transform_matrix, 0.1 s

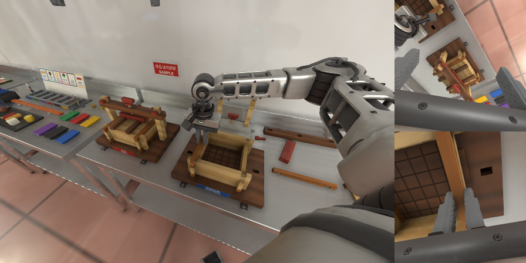R 433 -204 121, 0 0 -100, 71 71 0, 13. L 402 -38 504, 0 0 -100, 0 100 0, 110. Base. Head -25 42. Camera 116 -35 489, 67 -32 -67, -42 -91 0
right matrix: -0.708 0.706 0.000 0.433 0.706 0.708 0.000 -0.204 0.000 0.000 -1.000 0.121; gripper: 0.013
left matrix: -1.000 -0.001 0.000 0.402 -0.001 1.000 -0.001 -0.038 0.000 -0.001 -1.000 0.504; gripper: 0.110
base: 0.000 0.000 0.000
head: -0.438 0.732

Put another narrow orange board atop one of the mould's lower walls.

right matrix: -0.708 0.706 0.001 0.433 0.706 0.708 0.000 -0.204 0.000 0.001 -1.000 0.115; gripper: 0.000
